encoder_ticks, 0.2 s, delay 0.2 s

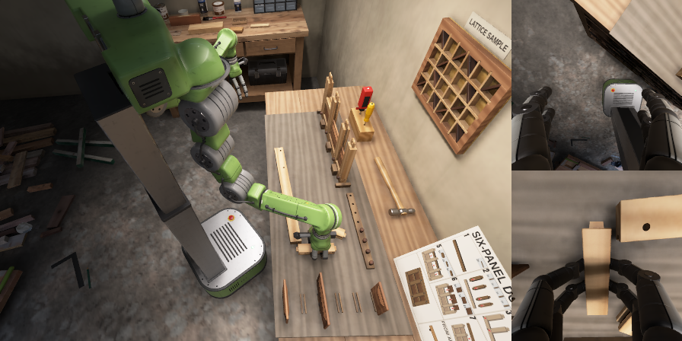R joints 62 -10 18 90 138 122 21, 241 -494 30, 0 0 -100, 56 83 0, 23, tips 19 -19 146, 18 20 146, -18 19 146, -18 -19 145. L joints 19 -33 89 56 60 -148 131, 426 314 230, 0 0 -100, 0 -100 0, 126, tips 18 74 147, 18 -74 147, -18 -74 147, -18 74 147. Torso joints 815. Base. Camera -100 -702 989, 31 54 -78, 81 -58 -8
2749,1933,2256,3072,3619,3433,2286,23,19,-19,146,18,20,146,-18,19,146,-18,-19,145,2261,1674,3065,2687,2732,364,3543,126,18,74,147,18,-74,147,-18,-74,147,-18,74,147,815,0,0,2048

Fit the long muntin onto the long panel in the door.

2731,1910,2292,3101,3571,3486,2238,8,19,0,137,18,-8,133,-18,-8,133,-18,8,134,2261,1674,3065,2687,2732,365,3542,126,18,74,147,18,-74,147,-18,-74,147,-18,74,147,815,0,0,2048
